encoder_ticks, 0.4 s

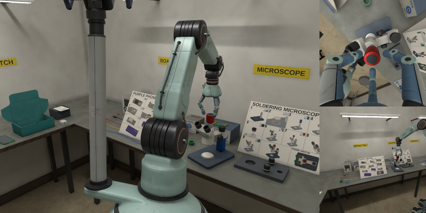R joints 8 23 89 1 61 78, 512 -72 264, -1 -1 -100, 6 -100 1, 55, tips 0 -35 146, 31 18 146, -31 17 147. Torso joints 270. Base. Camera -697 -218 686, 90 31 -31, 33 -95 -1
2137,2314,3056,2056,2736,2940,55,0,-35,146,31,18,146,-31,17,147,270,0,0,2048

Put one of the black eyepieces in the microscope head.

2218,2290,3044,2068,2772,2875,56,0,-35,146,31,18,146,-31,18,146,270,0,0,2048
